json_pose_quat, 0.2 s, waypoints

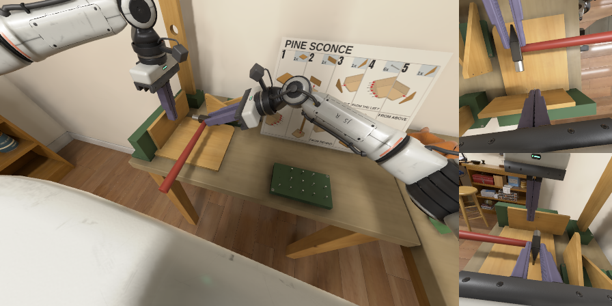R 489 215 91, -5 86 -50, 100 6 0, 20. L 456 338 97, 0 3 -100, -100 -6 0, 1. Base. Head 20 52. Camera 141 26 415, 58 21 -79, 34 -94 0
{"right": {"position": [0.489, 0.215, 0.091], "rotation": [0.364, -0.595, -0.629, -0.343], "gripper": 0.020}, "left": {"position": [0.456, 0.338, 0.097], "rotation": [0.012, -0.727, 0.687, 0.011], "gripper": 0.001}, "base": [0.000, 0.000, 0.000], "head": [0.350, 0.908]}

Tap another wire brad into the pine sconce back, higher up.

{"right": {"position": [0.488, 0.227, 0.092], "rotation": [0.367, -0.596, -0.628, -0.342], "gripper": 0.000}, "left": {"position": [0.470, 0.342, 0.094], "gripper": 0.000}, "head": [0.348, 0.908]}
